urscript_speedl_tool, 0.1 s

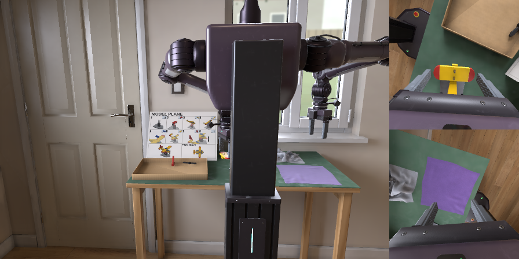R 579 301 1243, 0 100 -1, 27 -1 -96, 76. L 150 397 1283, 0 100 -1, -27 0 96, 106. Base. Camera 514, 0 21 98, 100 1 0

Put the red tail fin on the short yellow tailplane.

speedl(in_tool([0.000, 0.000, 0.000, 0.00, 0.00, 0.00]), a=5) # right
rq_move(78) # right
speedl(in_tool([0.081, 0.068, -0.068, -0.01, 0.01, 1.22]), a=5) # left
rq_move(10) # left
set_base([0.000, 0.000, 0.00])
